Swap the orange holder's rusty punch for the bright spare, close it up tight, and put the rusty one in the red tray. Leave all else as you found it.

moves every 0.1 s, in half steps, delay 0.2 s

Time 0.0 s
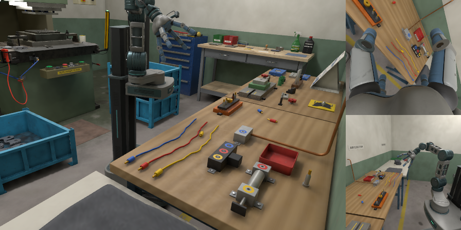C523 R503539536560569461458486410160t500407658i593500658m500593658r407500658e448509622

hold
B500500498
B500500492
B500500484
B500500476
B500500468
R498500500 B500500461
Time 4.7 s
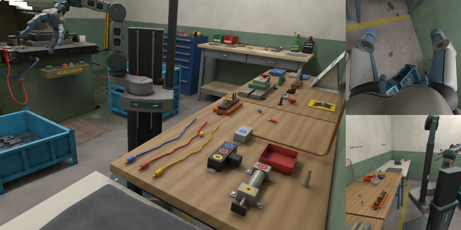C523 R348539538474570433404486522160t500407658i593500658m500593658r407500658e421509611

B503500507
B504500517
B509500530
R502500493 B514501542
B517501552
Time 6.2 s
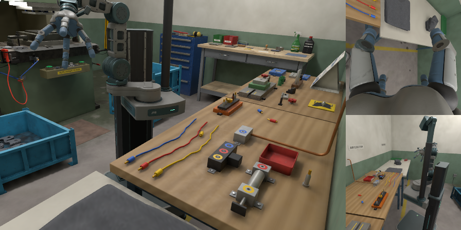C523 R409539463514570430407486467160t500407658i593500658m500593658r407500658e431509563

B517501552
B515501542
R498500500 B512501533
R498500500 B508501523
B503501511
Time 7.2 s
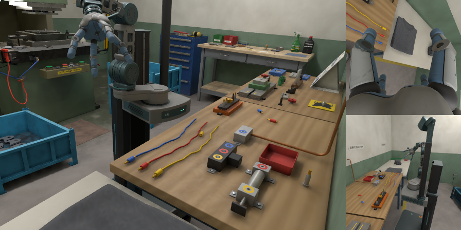C523 R440539446528569434415486449160t500407658i593500658m500593658r407500658e441509549

B500500500
R500492500e500494500
R500478500e500478500
R500464500e500464500
R500460500e500458502
R500466500e500464502
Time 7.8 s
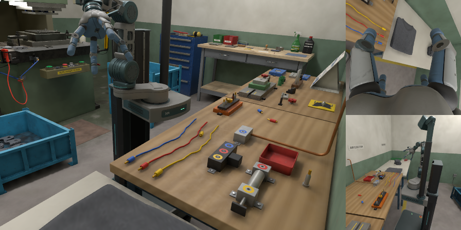C523 R440535446528569434415486449160t500407658i593500658m500593658r407500658e441505549

R500482500e500480500
hold
hold
hold
hold
Ri501500499r499500499
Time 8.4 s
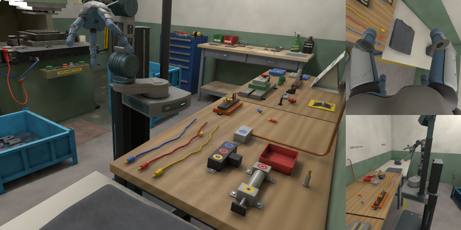C523 R440531446528569434415486449160t500407658i593500658m500593658r407500658e441500549

Ri508500496r492500496
Ri518500491r482500491
Ri526500484r474500484
Ri520500487r480500487
Ri514500490r486500490
Ri508500493r492500493
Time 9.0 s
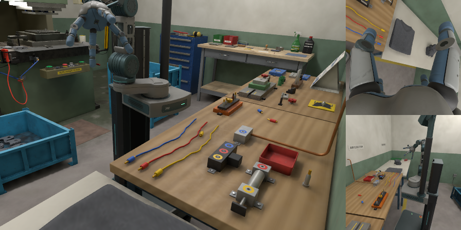C523 R440531446528569434415486449160t500407658i616500645m500593658r384500645e441500549

hold
hold
R518504497502498500500t500509500m500491500
R540510494505494497500t500512500m500488500
R570518490507492496500t500511500m500489500
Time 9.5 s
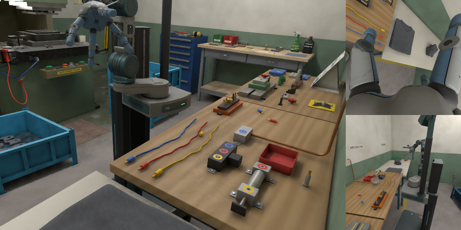C523 R441531446529570434416486448160t500409658i624500638m500592658r376500638e441500549

R588524488511488495500t500511499m500490499
R602526488513486495500t500511500m500489500
R607528489513486493500t500511500m500489500
R606526495513486495500t500512500m500489500
R601524501513486495500t500511500m500489500
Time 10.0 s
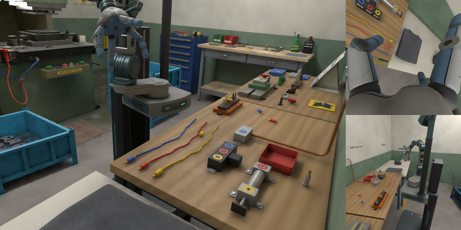C523 R464537443539574445421496439126t500428658i624500638m500573658r376500638e444500544

R583522501510490498500t500511500m500489500
R565518504508492498500t500512500m500489500
R558514508508492498500t500512500m500489500
R560516509508492498500t500512500m500488500
R575522512510490499500t500512500m500488500
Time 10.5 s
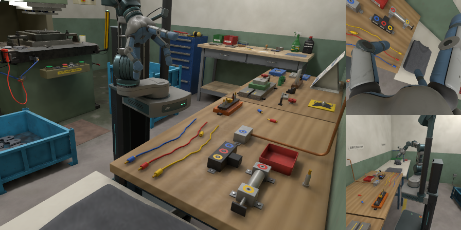C523 R485542444545577456427504432092t500447658i624500638m500558658r376500638e447500539

R591524518513488501500t500512500m500488500
R592524522513486501500t500513500m500487500
R582522522511488501500t500506500m500487500
R563518521509490502500t500506500m500493500
R553514520507492502500t500509497i499500501m500487496r501500501
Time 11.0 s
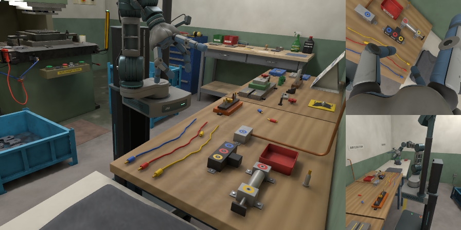C523 R506549449549581469434511425056t500465658i624500638m500539658r376500638e452500533

R557516522509492502500t500502500i500500499m500496500r500500499
R572520531509490502500t500507497i498500501m500486495r502500501e511498479
R582526539511488503500t500497501i501500499m500501501r499500499
R584526545512488505500m500503501
R573522541510490506500
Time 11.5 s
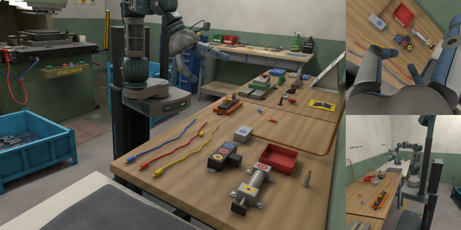C523 R524554457549585480440516421036t500472656i623500639m500527655r377500639e455500528

R558518535507490504500
R548514533505492503500
R548516535505492505500
R560522549508490506500
R571526558508488508500
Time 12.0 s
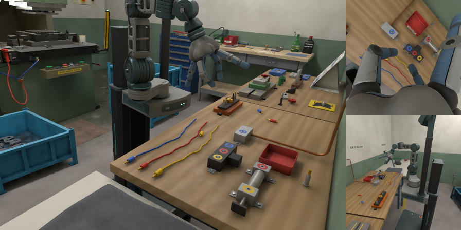C523 R539559467546588490446519418046t500468657i625500638m500532657r375500638e461500524

R567526561506488509500
R559522559506488509500
R545518548506490507500
R537514540503492505500
R542516549504492507500
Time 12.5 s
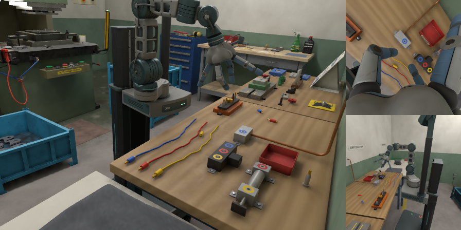C523 R555565481540592500453520414046t500468657i625500638m500532657r375500638e470500520

R548522564504490509500
R554526575503488512500
R550526576503488512500
R540522566502490510500
R530518552502492508500
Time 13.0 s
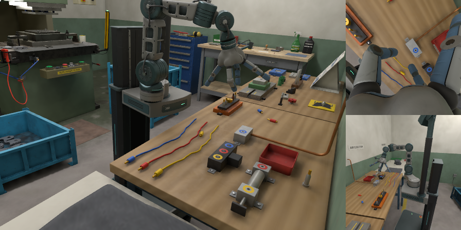C523 R567571498531595506460519410046t500468657i625500638m500532657r375500638e480500518

R526516551501492506500
R528518559500490508500
R530524577499488511500
R533528589499488513500
R528526584499488511500
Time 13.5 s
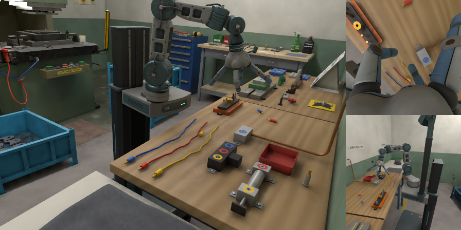C523 R575576514523597509466517407046t500468657i625500638m500532657r375500638e490500518

R522520571498490509500
R515516558498492507500
R512516555498492507500
R510522570496490507500
R511526590494488510500
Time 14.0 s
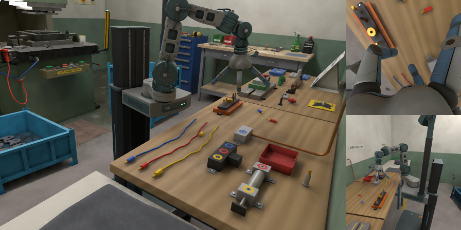C523 R580582532514599509473512404046t500468657i625500638m500532657r375500638e502501521

R510530605492486510500
R507532606490484511500e558514539
R501530599492486510500
R495524584494488508500
R498518565495492505500
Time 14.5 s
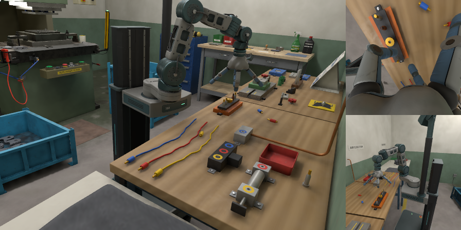C523 R582590558503600503484503401046t500468657i625500638m500532657r375500638e516503530

R501512543497494503500
R499506521499496502500
hold
R500500500500500500500
R500500498
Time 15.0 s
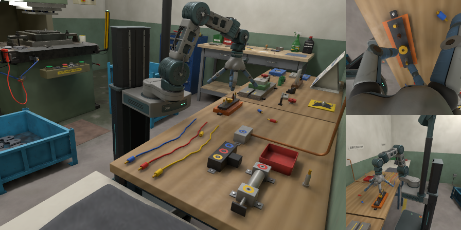C523 R581593568500600500489500401046t500468657i625500638m500532657r375500638e521504536

hold
R500508498
R500520500
R498536500
R498550500
R498556499
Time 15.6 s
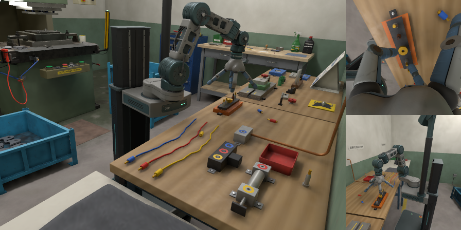C523 R581597568500600500489500401046t500468657i625500638m500532657r375500638e522505536

R498556499
R498548500
R500536500
R500522500
hold
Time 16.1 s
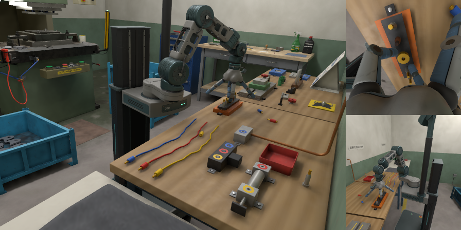C523 R581610568500600500489500401046t500468657i625500638m500532657r375500638e527507539

hold
hold
R500500500500498500500t500511500m500489500
R500500500500496500500t500503499i499500501m500494498r501500501
R500500500500496500500t500514494i495500505m500479491r505500505
R500500500500488500500t500504500i499500500m500496500r501500500
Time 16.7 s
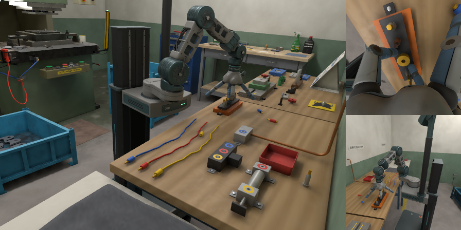C523 R581611568500600500490500400036t500473657i625500638m500528657r375500638e527508539

R500500500500450500500t500497502m500504502
R500498500500410500500t500508497i500500499m500486494r500500499
R500500500500390500500t500520488i496500503m500468480r504500503
R500500500500386500500t500528482i493500506m500459470r507500506
R500498502500384500500t500526484i493500505r507500505
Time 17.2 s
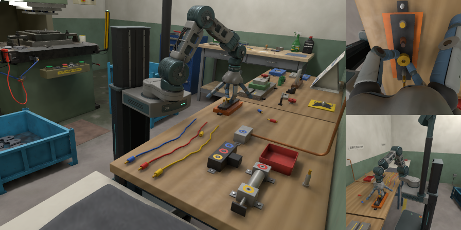C523 R581611567500600500534500406029t500476656i623500639m500523656r377500639e527507539

R500496502500384500500t500526484i493500505m500459470r507500505
R500496502502384500500t500526485i493500505r507500505
R500496502502384500500i493500505r507500505
R500496502500384500500i493500505r507500505
R499498502498392500500t500520489i496500503m500468479r504500503
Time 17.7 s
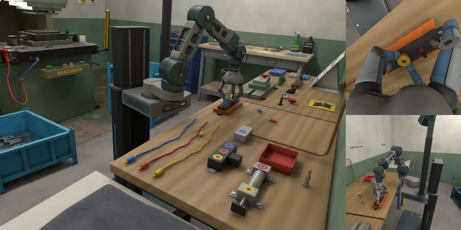C523 R581611567500600500598500482026t500477655i612500647m500522655r388500647e527507539

R499498502500432500500t500507497i501500499m500488495r499500499
R499496502500476502500t500499500i504500497m500501500r496500497
R497498503500500502500t500497500m500503500
R497498503500512500500t500496500i503500498m500504500r497500498
R498498500500550500500t500491501i507500495m500509500r493500495
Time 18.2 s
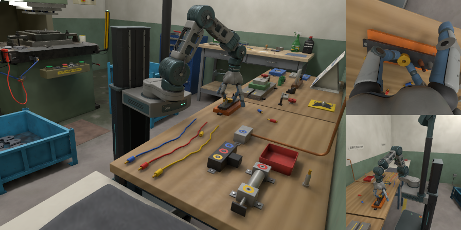C523 R581611567500600500591500542030t500475656i610500649m500525656r390500649e527507539

R500500498500590500500i509500494m500510501r491500494e497506497
R500502500500612500500t500494501i509500493m500507501r491500493
R500500500500616500500t500497501i507500494r493500494
R500500500500616500500
R500500500500616502500t500503501i503500497m500496501r497500497
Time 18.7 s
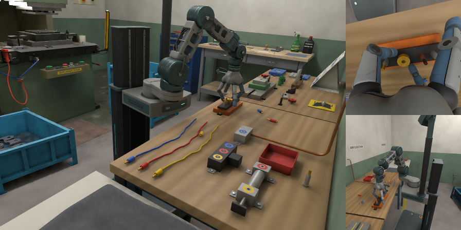C523 R581611568500600500598500478050t500466657i621500641m500535657r379500641e527507539

R500500500500616500500t500504500
R500498500500614500500t500505500i501500499m500496500r499500499
R500500498500614500500t500504499m500495498r501500500
R500500498500608500500t500510496i497500502m500485494r504500503
R500500500500568500500t500504500i500500499m500495500r499500500
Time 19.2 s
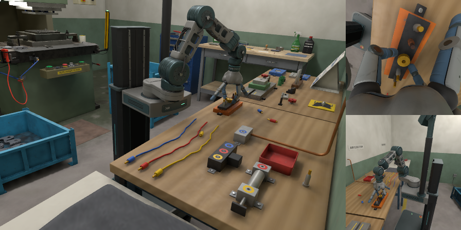C523 R581611568500600500530500405043t500470657i624500638m500531658r376500638e527507539

Rt500502501i501500499
R500500500500498500500t500502500i501500500m500495499r499500500
R500500500500486500500t500517492i498500502m500474487r505500504
R500500500500450500500t500527484i493500506m500460473r507500506
R500498500502410500500t500526485r507500506
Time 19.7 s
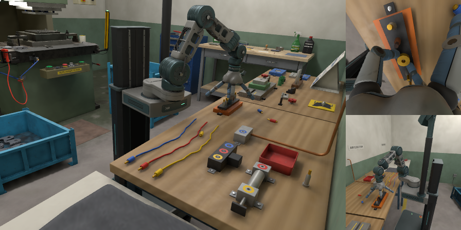C523 R581611567500600500492500400029t500475656i624500638m500524656r376500638e527507539

R500498500502388500500t500524486i493500505m500464475r507500505
R500498500500384500500t500523488i493500505m500465477r507500505
R498498500500384500500t500522488i493500505m500466478r507500505e498504499
R498498500500384500500i493500505r507500505
R498498500500384500500t500521489i493500505m500467479r507500505
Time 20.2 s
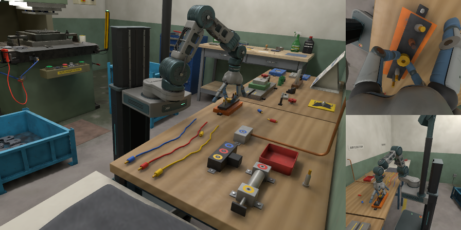C523 R581611567500600500569500428025t500478655i614500646m500522656r387500647e527507539

R498498500500384500500i493500504r507500504
R498498500500384500500t500520489i493500504
R498498500500392502500t500515492m500475485r502500501
R498498500500434502500t500505498i501500500m500491496r498500499
Rt500499500i504500498m500501500r497500498
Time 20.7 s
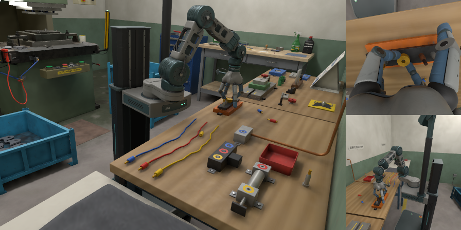C523 R581611567501600500597499524025t500478655i604500652m500522656r397500653e527507539

R496498501500500500500t500497500m500503500
R498500500498512500500t500495500m500504500
R498500500498550500500t500489501i509500494m500510500r491500494
R500500500500590500500t500491502i513500491m500512501r487500491
R500500500500612500500i513500490m500508501r486500490
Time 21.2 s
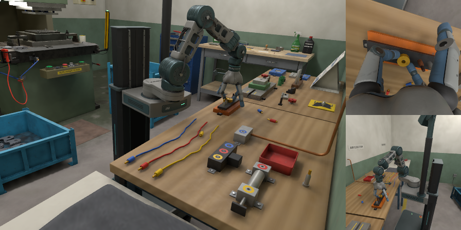C523 R581611568500600500594500535035t500473656i607500651m500526656r394500651e527507539

R500500500500616500500i509500492r490500492e497506497
R502500500500616500500t500499500i506500495r494500495
R500498498500616500500t500505500m500496500r496500496
R500500500500616500500t500505500i502500498
R500500500500614500500m500496500
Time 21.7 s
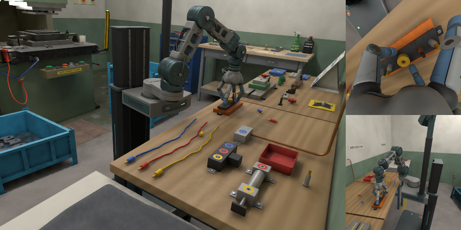C523 R581610568500600500580500440051t500465657i623500639m500536657r378500640e527508539

R500500498500614500500t500502499m500497499
R500500498500608500500t500509496i498500502m500487495r503500503
R500500500500570498500t500503499i499500500m500496499r500500501
Rt500507498i498500502m500489496r504500503
Rt500510496i495500505m500485493r507500506
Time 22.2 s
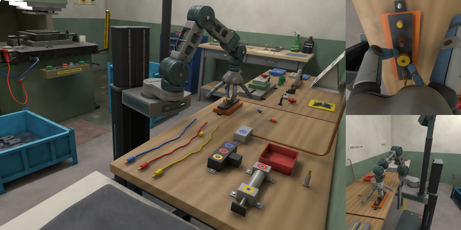C523 R581611567500600500494500400033t500474655i623500639m500526655r377500639e527507539

Rt500495502i501500499m500505503r498500498
Rt500493503m500508504
Rt500485503m500516504
Rt500491501m500512502r498500498
Rt500501500m500501500
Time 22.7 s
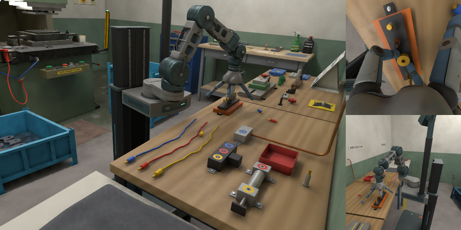C523 R581611567500600500489500401038t500471657i623500639m500528657r377500639e527507539

hold
Rm500495499
hold
Rt500506500m500495500
R500500500500498500500m500495500
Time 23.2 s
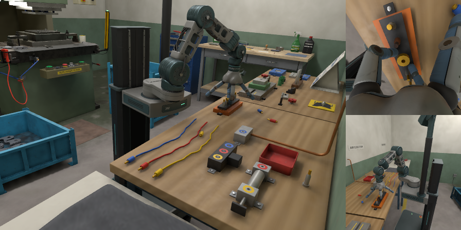C523 R581611567500600500489500401044t500469658i624500638m500532657r376500638e527507539

R500500500500496500500t500506500m500495500
R500500500500494500500t500504500m500495500
R500500500500470500500t500503499m500496499
R500500500500430500500t500509496i498500502m500488495r503500503
R500500498500398502500t500509495i493500506m500488494r507500506
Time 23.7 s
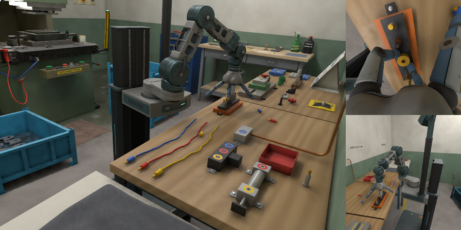C523 R581611568500600500499500400030t500476658i624500638m500525657r376500638e527507539

R500498498500386502500t500508496m500489495
R500498498500384500500t500510495i493500506m500486493r507500505
R498498500500384500500t500513494i493500505m500482491r507500505
R498498500500384500500t500514493i493500505m500480490r507500505
R500498500500384500500t500515493i493500505m500478489r507500505
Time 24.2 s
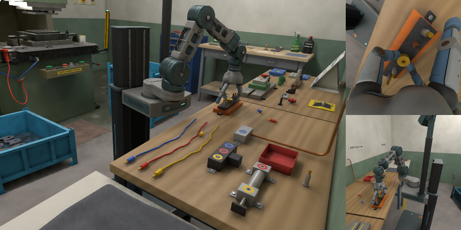C523 R581611568500600500583500444027t500477657i615500646m500523656r385500645e527507539

R500496500500384500500i493500505m500478488r507500505
R500496500500386500500t500515493i493500504r507500504
R500498500500412500500t500508497i498500501m500488495r502500501
R500498500500456500500t500499500i504500497m500500501r496500497
R500498500500490500500t500498500m500502500
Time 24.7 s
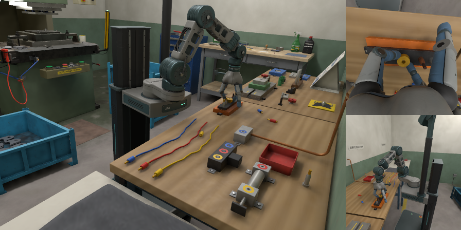C523 R581611568500600500593500538027t500478657i605500652m500523656r394500651e527507539

R500498500500504500500t500496500m500504500e495506495
R498498500500530500500t500490500i505500496m500510500r495500497
R498500499500572500500t500488500i509500493m500510500r492500495
R500502500500604500500t500492500i510500492r490500493
R502500500500616500500i508500494m500503500r491500493
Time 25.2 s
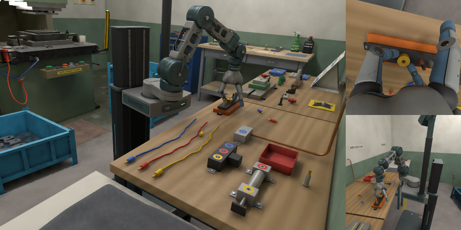C523 R581610568500600500598500520046t500467657i614500646m500532657r386500646e526508539

R500498500500616500500i506500495r494500495
R500500500500614500500i504500497
R500500500500614500500t500504501m500496501r498500498
R500500500502616500500
R498500500502616500500t500504500i501500499m500496500r499500499
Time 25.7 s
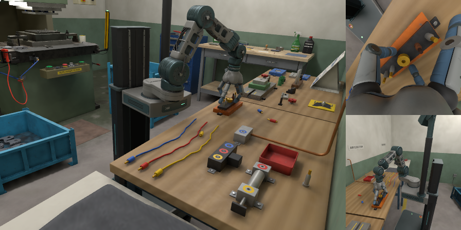C523 R581610568500600499566500425051t500465657i623500639m500534657r377500639e527507539

R500500500500616500500t500504499m500495499
R500500500500588500500t500512495i498500502m500483493r502500502
R500500500500542500500t500505500i500500499m500495500r499500499
Rm500498501r499500499
R500498500500496500500t500502500i500500499m500494498r499500499
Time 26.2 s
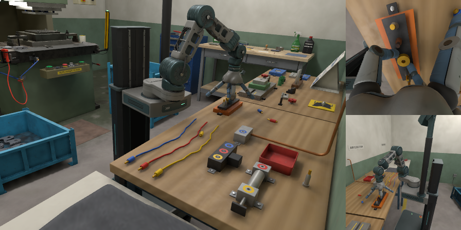C523 R581611568500600500490500400031t500475655i623500639m500524656r377500639e527507539

R500500500500470500500t500515492i497500503m500475486r503500503
R500500500500428500500t500525484i493500506m500462473r507500506
R500498500500396500500m500463473e497506497
R500498500500386500500t500525486i493500505m500461473r507500505
R498496500500384500500i493500505m500461473r507500505
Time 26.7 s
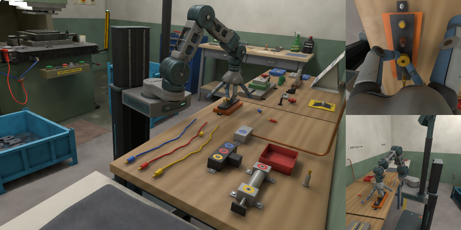C523 R581611567500600500534500406026t500477654i619500643m500522655r381500643e527507539

R498496500500384500500i493500505r507500505
R498496500500384500500i493500505m500461472r507500505
R498498500500384500500i493500505r507500505
R498498500500384502500t500524486i493500504r507500504
R498496500500384502500i493500504r507500504
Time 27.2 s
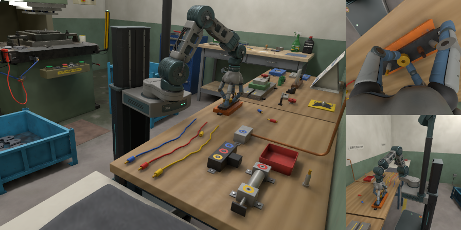C523 R581611567501600500598499483025t500478655i609500650m500522655r391500650e527507539

R498498500500410500500t500513494i498500501m500478488r502500501
R498498500500456500500t500501500i504500498m500501500r496500498
R498498500500492500500t500498500m500502500
R498498500t500496500m500504500
R498498500500530500500t500492500i506500496m500508500r494500496
